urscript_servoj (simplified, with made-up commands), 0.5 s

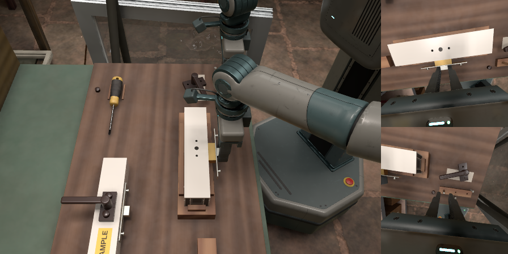R joints 110 26 -109 122 -79 73 -61, 480 -78 104, 0 0 -100, -48 -88 0, 26. L joints 102 27 -106 101 -81 78 43, 602 108 79, 0 0 -100, -47 -88 0, 23. Torso joints 636. Base. Camera 905 453 790, -30 -51 -80, -87 49 2
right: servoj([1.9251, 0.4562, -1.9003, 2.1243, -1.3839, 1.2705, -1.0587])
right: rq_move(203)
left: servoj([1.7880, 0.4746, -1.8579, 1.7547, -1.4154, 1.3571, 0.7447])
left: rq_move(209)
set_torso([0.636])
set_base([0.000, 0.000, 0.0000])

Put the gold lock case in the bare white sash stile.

left: servoj([1.7810, 0.4496, -1.8522, 1.7018, -1.4104, 1.3623, 0.7185])
left: rq_move(255)
set_base([0.000, 0.000, 0.0002])
